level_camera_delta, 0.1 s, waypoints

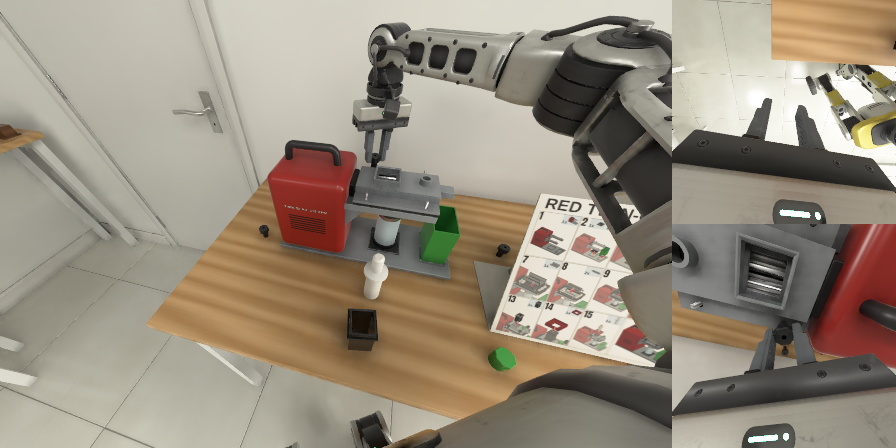R 95 267 498, 0 100 1, -97 0 -24, 24. L -382 155 163, 0 100 0, 91 0 -41, 34. Base. Head -16 45. Camera 512, 0 71 71, 100 0 0

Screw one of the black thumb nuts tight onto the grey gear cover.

R500503500500511500476 L501500501500501500500 B500500500 E503500
